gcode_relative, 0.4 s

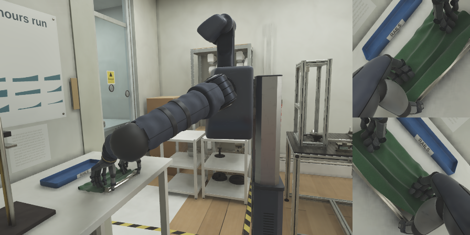R 494 24 20, -3 1 -100, 99 10 -3, 56, tips 15 11 124, 21 82 125, 4 83 125, -12 83 122, -28 84 110. L 521 182 20, -3 1 -100, -89 45 3, 50, tips 15 -14 125, 21 -80 125, 4 -79 125, -12 -79 122, -28 -82 109. Base. Camera 1 976 421, 26 -95 -14, -97 -26 -4

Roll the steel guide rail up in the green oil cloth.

T1 G91 G1 X0.8 Y-0.2 Z-5.5 A-0.1 B-0.3 C0.0 S56.3
T2 G91 G1 X0.5 Y-0.4 Z-5.7 A0.1 B-0.2 C0.0 S50.3
